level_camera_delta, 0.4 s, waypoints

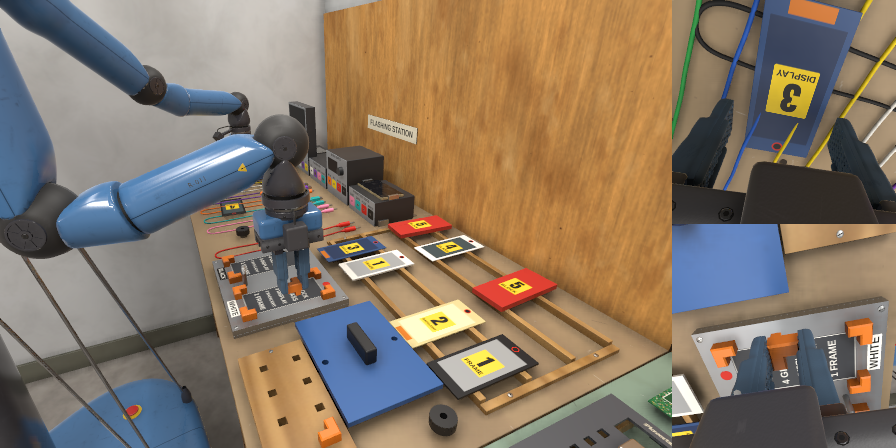R -77 339 522, 0 100 -1, -91 0 -41, 23. L -327 380 1299, 0 100 0, 61 0 -79, 78. Base. Camera 405, -1 42 91, 100 2 0

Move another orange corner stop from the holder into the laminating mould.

R502495656501500500489 L500500500 B500500500
